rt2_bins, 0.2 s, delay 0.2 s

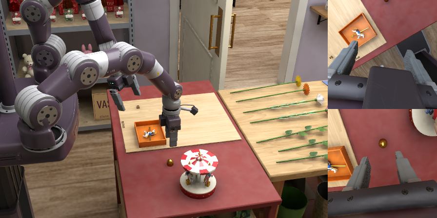R 491 71 130, 1 0 -100, 9 -100 0, 50. L 338 142 283, 28 -5 -96, -65 -74 -16, 94. Base. Camera 253 -1185 1093, 14 83 -54, 99 -16 1

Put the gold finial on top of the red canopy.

0 128 128 111 128 128 128 118 128 128 128 128 128 128 0 128 128 128
